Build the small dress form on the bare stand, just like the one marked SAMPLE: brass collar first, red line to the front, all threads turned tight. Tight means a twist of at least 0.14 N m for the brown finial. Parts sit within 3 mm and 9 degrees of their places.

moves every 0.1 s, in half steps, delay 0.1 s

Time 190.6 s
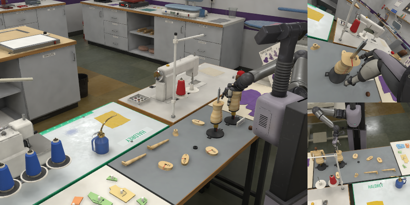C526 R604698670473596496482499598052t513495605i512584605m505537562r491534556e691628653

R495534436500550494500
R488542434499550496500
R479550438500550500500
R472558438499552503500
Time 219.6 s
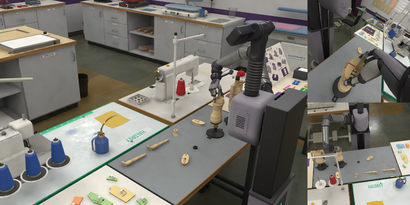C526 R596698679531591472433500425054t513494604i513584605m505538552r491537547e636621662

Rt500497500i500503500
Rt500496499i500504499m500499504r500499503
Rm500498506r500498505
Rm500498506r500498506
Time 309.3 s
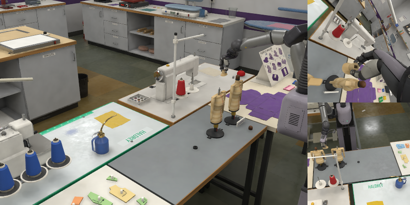C526 R607664707505600502465500594018t513523604i520554605m506554605r492537546e672600642

R483508455499502503500
R472514425t503513497m499496499
R467518406500504504500e478482442
R463520394498504505500e473482433
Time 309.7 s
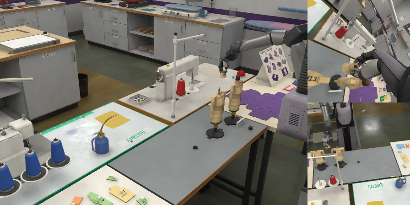C526 R604666700504600501466500594018t513523604i520554605m505554605r492537546e671598639

R464522394498504505500e473486433
R467520408498502505500e484490451
R474516424498502505500e491494471
R483514449e496498484
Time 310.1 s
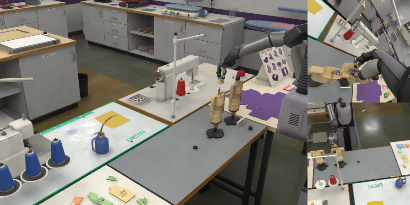C526 R598669685501600501468500595018t514523605i520554605m505554605r492537546e667596629

R491514469e495500491
R496514482e494502496
R496512491
hold
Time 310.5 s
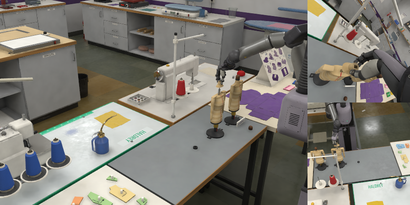C526 R597672680500600500468500595018t514523605i520554605m505554605r492537546e666596627

hold
hold
Rt501513496m500497499
hold
hold
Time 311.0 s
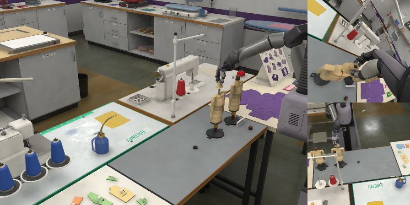C526 R596673679500600500468500595018t514523605i520554605m505554605r492537546e665596627

hold
hold
R500502500504504499500
R500508500505508496500
R500512500
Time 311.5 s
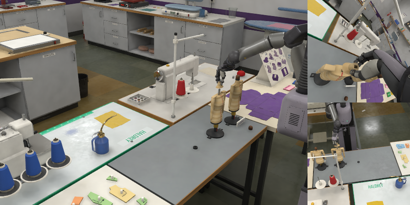C526 R596673680500600500468500595018t513523604i520554605m505554605r492537546e665596626

R498514501
R500514500502502499500
R500516500
R501516497
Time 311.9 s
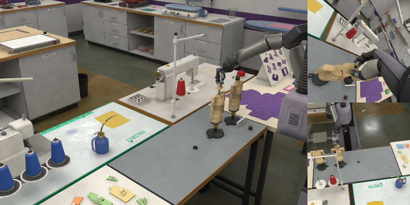C526 R596675680501600502471499596018t513523604i520554605m505554605r492537546e662597625

R499514498
R499510498
hold
Rt500512497i498490497m501497499
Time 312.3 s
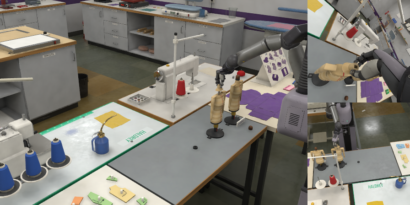C526 R596677680501600502472498596018t513523604i520554605m505554605r492537546e661597625

hold
hold
hold
hold
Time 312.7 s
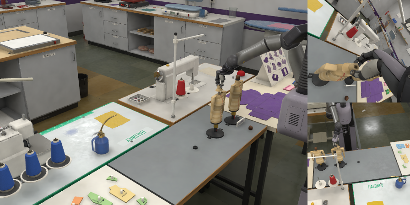C526 R596678680501600502472498596018t512523604i520553605m506554605r492537546e661597625

hold
hold
R501516497t502513497
R501532497
R502542499
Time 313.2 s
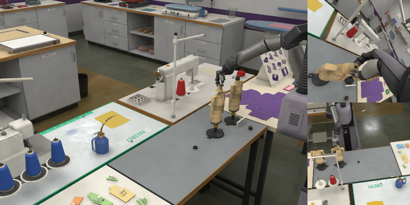C526 R596679680501600502472498596018t512523605i520553605m506554605r492537546e661597625

R500542500t502510498i499493498m500498499
R500530500t500503499i500498499m500499499
R499518498t500499500i500501500m500501500
R501508497t499498500i500502500m500502500
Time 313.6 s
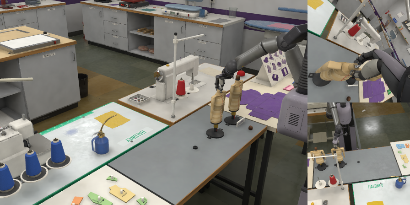C526 R596685680501600502472498596020t512522605i520554605m506554605r492537546e657599625

Rt500497500i500503500m500504500
Rt500496500i500504500m500505500
Rt500492500i500509500m500509500r500499504
Rt500494500
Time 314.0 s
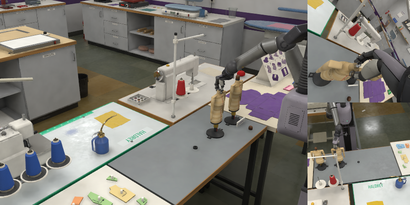C526 R597685680501600502472498596030t512517605i520559605m506560605r492536547e657599625

Rr500499504
Rt500499500r500499504
Rr500499504
R499496498t501498500i500503500m500503500r500499504
